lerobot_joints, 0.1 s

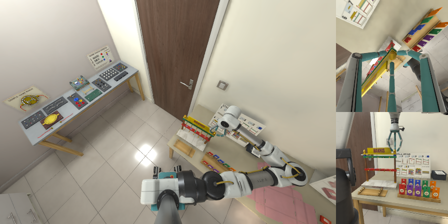R joints 83 89 -75 134 96 -96 -106, 378 -407 322, -2 2 -100, -87 48 2, 36, tips 0 -24 199, 21 12 199, -21 12 199. Torso joints 465. Base. Camera 45 -14 1196, 53 -1 -85, -3 -100 -1
{"j1.pos": 83.2, "j2.pos": 88.6, "j3.pos": -75.0, "j4.pos": 133.5, "j5.pos": 96.4, "j6.pos": -96.0, "j7.pos": -105.8, "grip.pos": 21, "thumb_x.pos": 0.0, "thumb_y.pos": -24.4, "thumb_z.pos": 199.0, "index_x.pos": 20.9, "index_y.pos": 12.1, "index_z.pos": 199.3, "middle_x.pos": -21.2, "middle_y.pos": 12.3, "middle_z.pos": 199.4, "t1.pos": 464.8, "forward.pos": 0.0, "left.pos": 0.0, "turn_left.pos": 0.0}

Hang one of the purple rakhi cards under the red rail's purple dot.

{"j1.pos": 86.8, "j2.pos": 87.3, "j3.pos": -70.4, "j4.pos": 132.2, "j5.pos": 102.0, "j6.pos": -102.2, "j7.pos": -104.9, "grip.pos": 20, "thumb_x.pos": 0.0, "thumb_y.pos": -24.5, "thumb_z.pos": 199.0, "index_x.pos": 20.9, "index_y.pos": 12.1, "index_z.pos": 199.2, "middle_x.pos": -21.5, "middle_y.pos": 12.8, "middle_z.pos": 199.3, "t1.pos": 464.9, "forward.pos": -0.1, "left.pos": -0.1, "turn_left.pos": 0.0}
